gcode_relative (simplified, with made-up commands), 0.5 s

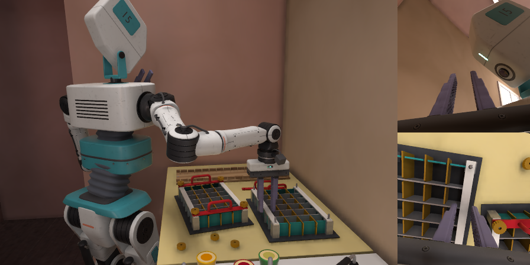R 88 -617 881, 1 0 -100, -55 83 0, 30. L 233 -26 1329, -14 -65 74, -92 36 14, 30. Base. Camera -838 -883 1347, 85 48 -21, 48 -87 -3

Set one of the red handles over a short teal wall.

T1 G91 G1 X33.3 Y10.9 Z21.9 A0.0 B-0.1 C10.9 S30.2
